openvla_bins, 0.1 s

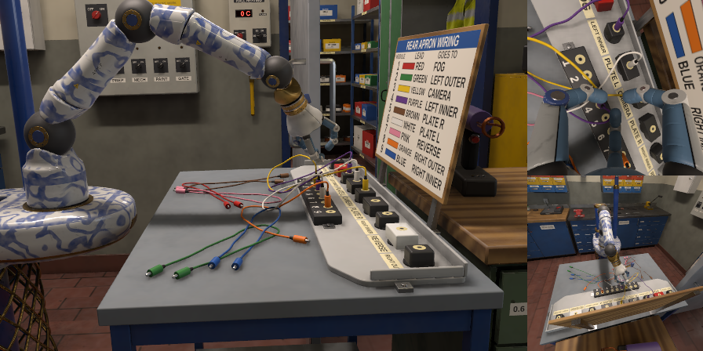R 149 -54 1245, 48 70 52, 68 8 -73, 24, tips 0 -20 133, 18 10 133, -17 10 132. Base. Camera 1203, -3 -97 -22

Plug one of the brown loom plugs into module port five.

122 124 129 128 128 128 44 128 128 128 128 128 128 128 128 128 128 128 128
